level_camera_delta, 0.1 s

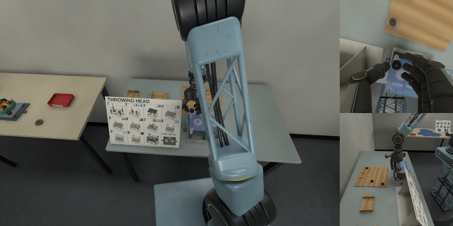R 134 740 614, 0 100 0, 99 0 12, 33, tips 0 -29 176, 30 27 178, 0 27 178, -30 27 178. Base. Camera 1713, 0 79 62, 100 0 0

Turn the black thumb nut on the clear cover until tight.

R500501498500500500499t500502500i500499500m500499500r500499500 B500500500
